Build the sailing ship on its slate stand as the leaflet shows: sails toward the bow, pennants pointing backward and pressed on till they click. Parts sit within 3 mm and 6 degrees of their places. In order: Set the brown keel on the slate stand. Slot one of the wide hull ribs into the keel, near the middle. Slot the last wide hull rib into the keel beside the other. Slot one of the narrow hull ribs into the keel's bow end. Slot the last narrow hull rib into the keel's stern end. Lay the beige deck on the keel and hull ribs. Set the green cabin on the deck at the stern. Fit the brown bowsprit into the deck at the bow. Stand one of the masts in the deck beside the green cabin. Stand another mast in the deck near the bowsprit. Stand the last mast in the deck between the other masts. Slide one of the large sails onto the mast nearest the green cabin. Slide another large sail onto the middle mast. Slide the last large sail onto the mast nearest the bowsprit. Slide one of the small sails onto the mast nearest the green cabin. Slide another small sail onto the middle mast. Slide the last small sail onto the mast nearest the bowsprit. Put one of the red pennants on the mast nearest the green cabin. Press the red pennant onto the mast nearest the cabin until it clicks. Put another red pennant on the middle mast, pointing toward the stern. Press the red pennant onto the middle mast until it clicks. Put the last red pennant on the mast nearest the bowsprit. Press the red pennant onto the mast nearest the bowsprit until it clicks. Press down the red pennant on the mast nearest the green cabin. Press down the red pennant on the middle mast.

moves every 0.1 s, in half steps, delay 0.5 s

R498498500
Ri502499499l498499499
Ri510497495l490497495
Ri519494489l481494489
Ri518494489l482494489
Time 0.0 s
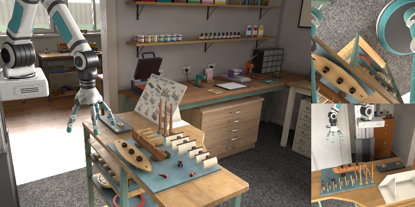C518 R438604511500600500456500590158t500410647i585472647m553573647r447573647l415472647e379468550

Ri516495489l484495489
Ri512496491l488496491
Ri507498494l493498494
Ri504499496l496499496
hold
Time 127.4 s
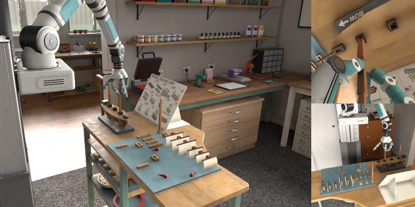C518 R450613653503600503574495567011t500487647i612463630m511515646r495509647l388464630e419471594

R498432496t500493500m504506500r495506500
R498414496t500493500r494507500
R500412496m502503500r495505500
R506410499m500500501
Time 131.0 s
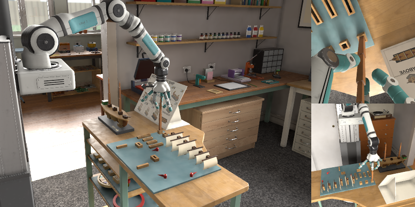C518 R510628636500600500571501570026t500479647i612463630m513517647r488517647l388464630e452496586

Rt500505501m498498500r502496500
hold
Rt500505501
Rt500506499r502497500
Rr502497500
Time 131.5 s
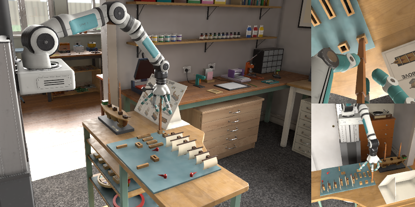C518 R510631635500600500571500570026t500479647i612463630m513517647r488517647l388464630e452499586

Rr502497500
Rr502497500
Rr503496499
Rr503495498
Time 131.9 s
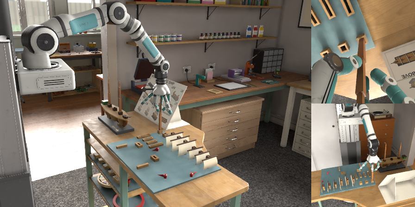C518 R510631635500600500571500570018t500484648i612463630m511515647r490514647l388464630e452499586

Rr504495498
Rr504494497
hold
R498494498t500502499
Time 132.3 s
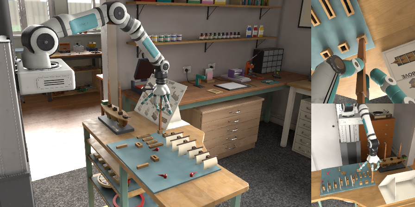C518 R510631635500600500571500570013t500488647i612463630m511515647r492511648l388464630e452499586

R500478498t500503498
R500458498t500504497
R498430498t500505497
R496410504
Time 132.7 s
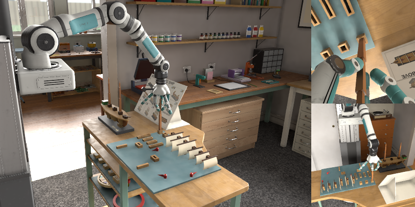C518 R510631635500600500571500570011t500487647i612463630m511515647r494508647l388464630e452499586

R482408537
R467422573500500500500
R456440598
R448452604500502500500
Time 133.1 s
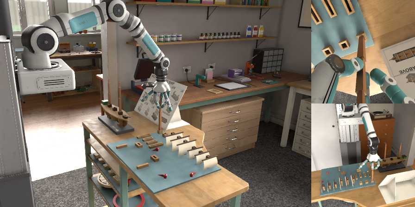C518 R510625636500600500571500570011t500487647i612463630m511515647r495508647l388464630e452496586

R429462594
R407468573502502498500
R387476544502502498500
R374484518502502498500
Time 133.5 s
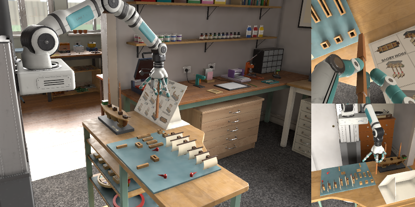C518 R505608646500600500571500570011t500488646i612463630m511515647r495508647l388464630e446487586

R369492502502502500500
R370496496502502500500
R370498492500504500500
R370498492
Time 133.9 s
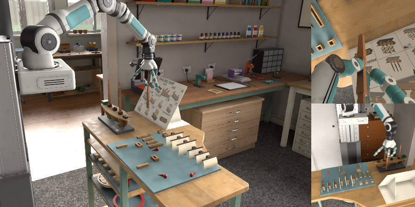C518 R489600665501600500572499569011t500488646i612463630m511515647r495508647l388464630e437486594

R378504492500502500500
R396510492502502500500
R438508494
R478500496
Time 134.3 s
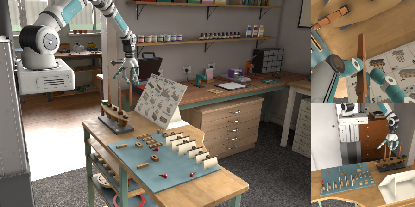C518 R461599666502600502573497568011t500488646i612463630m511515647r495508647l388464630e423474595

hold
hold
R507500513
R511502527
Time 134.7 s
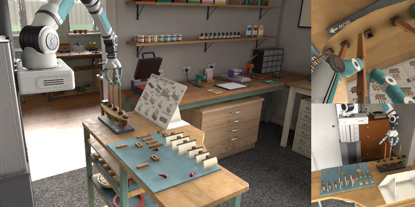C518 R437601665503600502574496567011t500488646i612463630m511515647r495508647l388464630e411468594

R511506527502500500500
R508508517
R504504504502500498500
hold
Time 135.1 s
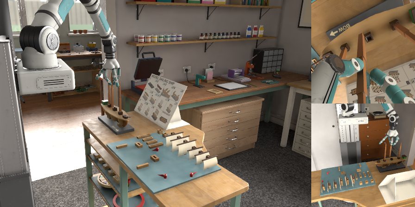C518 R437601666503600502574497567011t500488646i612463630m511515647r495508647l388464630e410467594

hold
hold
R500500498
R500502498
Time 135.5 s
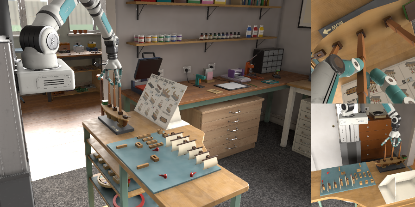C518 R439603671503600503575496567011t500488646i612463630m511515647r495508647l388464630e412471598

R498504498
R498506498
R498506496
R498506496
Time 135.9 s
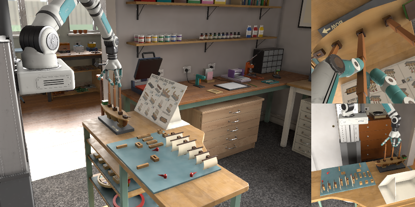C518 R439603671503600503574496567011t500488646i612463630m511515647r495508647l388464630e412471598

hold
hold
hold
R500512498
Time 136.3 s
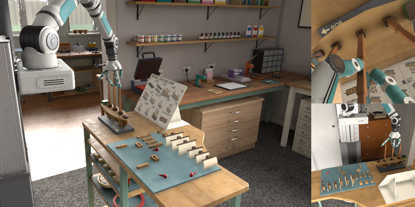C518 R439604671503600503574496567011t500488646i612463630m511515647r495508647l388464630e412472598

R498526498
R498526498
R498516498
hold
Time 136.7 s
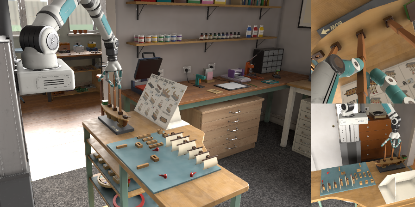C518 R439605671503600503574496567011t500488646i612463630m511515647r495508647l388464630e412473599

hold
hold
hold
Rt500500501r501498499
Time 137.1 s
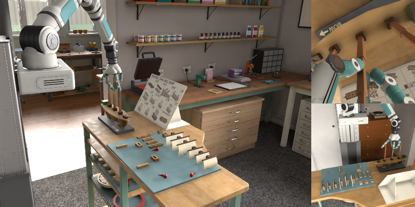C518 R439610671503600503574496567011t500488646i612463630m511515647r495508647l388464630e413475600

Rt500499500r500499500
Rm500501500r500501500
Rt500500499m501501500r499501500
Rt500499500m501502500
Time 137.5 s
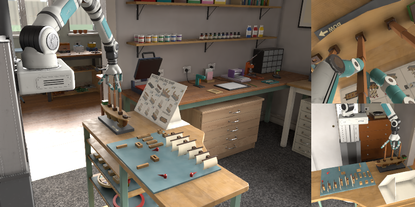C518 R439610671503600503574496567011t500488646i612463630m511515647r495508647l388464630e413476601

Rt500499500m502502500r499501500
Rt500495500m503504500r497504500
Rt500492500m505506500r492509500
Rt500490500m506507500r491511500
Rt500492500m504505500
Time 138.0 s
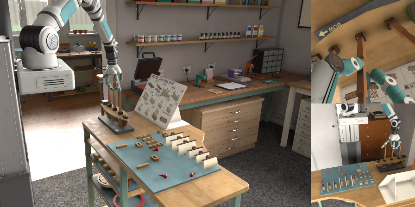C518 R439611671503600503574496567013t500486646i612463630m511516647r495510647l388464630e413476601

Rm501502500
Rr498502500
R500478496m499498500
R500440496m499498500
